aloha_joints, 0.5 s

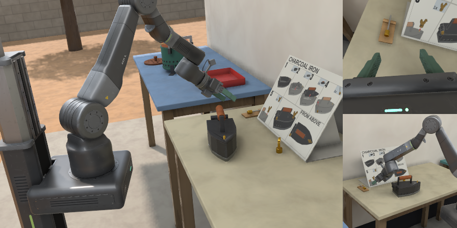R joints -47 47 79 112 -27 69, 555 420 916, 73 15 -67, 42 -87 26, 80. Torso joints 459. Camera 418 -1144 1469, -6 93 -36, 99 3 -10
[-0.812, 0.825, 1.378, 1.962, -0.478, 1.209, 0.73, 0.459]

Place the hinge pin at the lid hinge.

[-0.813, 0.986, 1.202, 1.929, -0.443, 1.522, 0.73, 0.459]
